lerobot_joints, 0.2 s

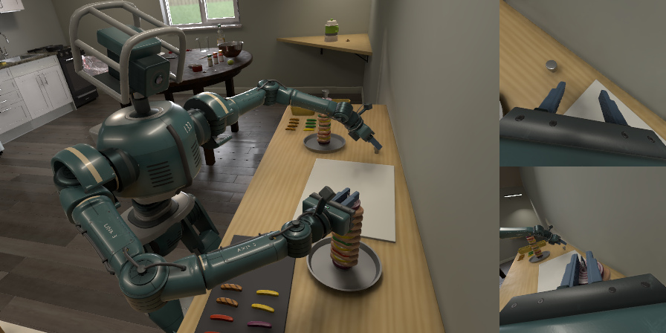R joints 73 14 -82 74 -19 22 -88, 546 170 237, 16 99 -2, 99 -16 0, 14. L joints 78 92 -92 78 -119 44 51, 428 736 106, 45 50 -74, 75 -67 1, 63. Torso joints 377. Base. Camera 764 -464 704, -56 67 -50, 80 60 -9
{"right_j1.pos": 73.4, "right_j2.pos": 13.6, "right_j3.pos": -81.5, "right_j4.pos": 73.9, "right_j5.pos": -18.9, "right_j6.pos": 21.6, "right_j7.pos": -87.9, "right_grip.pos": 13, "left_j1.pos": 77.6, "left_j2.pos": 92.1, "left_j3.pos": -92.0, "left_j4.pos": 78.1, "left_j5.pos": -119.3, "left_j6.pos": 43.5, "left_j7.pos": 51.3, "left_grip.pos": 57, "t1.pos": 377.1, "forward.pos": 0.0, "left.pos": 0.0, "turn_left.pos": 0.0}

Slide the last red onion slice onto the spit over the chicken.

{"right_j1.pos": 72.9, "right_j2.pos": 13.4, "right_j3.pos": -81.9, "right_j4.pos": 73.2, "right_j5.pos": -19.1, "right_j6.pos": 22.0, "right_j7.pos": -88.0, "right_grip.pos": 13, "left_j1.pos": 74.4, "left_j2.pos": 88.8, "left_j3.pos": -93.6, "left_j4.pos": 67.1, "left_j5.pos": -117.7, "left_j6.pos": 38.5, "left_j7.pos": 52.6, "left_grip.pos": 57, "t1.pos": 376.5, "forward.pos": -0.1, "left.pos": 0.0, "turn_left.pos": 0.0}
